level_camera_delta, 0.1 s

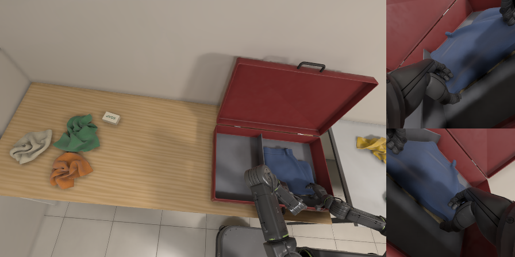R 813 1132 194, 0 100 5, -2 -5 100, 41, tips 12 12 105, 17 66 106, 3 66 106, -11 66 102, -23 68 92. L 626 1133 207, 1 100 5, -10 5 -99, 41, tips 12 -12 104, 18 -66 105, 3 -66 105, -11 -66 102, -24 -68 91. Base. Camera 1965, 11 89 45, 99 -12 0

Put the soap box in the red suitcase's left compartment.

R501495498t500500500i500500500m500500500r500501500l500500500 L501495498500500500499t500500500i500501500m500500500r500500500l500500500 B500500500
